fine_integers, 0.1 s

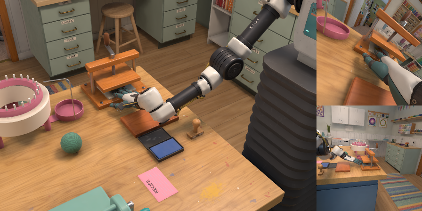R 529 -424 -13, 7 -21 -97, -10 -97 21, 51, tips 68 87 86, 34 147 92, 6 161 92, -23 151 88, -49 124 82. Camera 1086 592 946, -45 -64 -62, -83 56 2
52942,-42412,-1327,29235,-1363,1179,5145,6847,8747,8648,3438,14713,9166,603,16070,9226,-2266,15117,8848,-4933,12380,8190

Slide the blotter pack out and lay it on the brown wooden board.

52741,-39238,-1204,30284,-1411,1266,4679,6845,8721,8680,3426,14492,9449,504,15314,10185,-2367,14528,9631,-4912,12347,8234
